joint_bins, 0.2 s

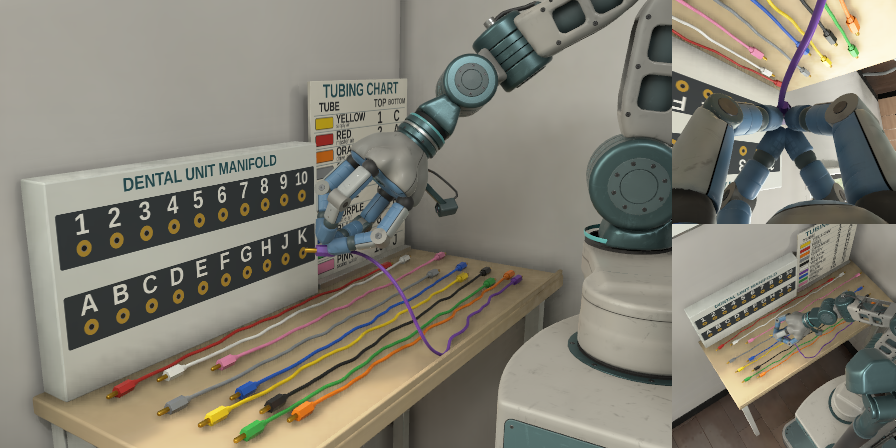R joints 69 -87 -14 143 -24 11 -66, 424 84 1004, 43 56 -71, -25 83 50, 5, tips 0 -15 155, 14 0 155, 0 10 152, -8 0 152. Torso joints 562. Camera -70 745 1212, 58 -79 -23, -81 -59 -1

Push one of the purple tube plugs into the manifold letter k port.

148 131 137 120 138 123 138 0 128 128 128 128 128 128 128 128 128 128 128 128 127
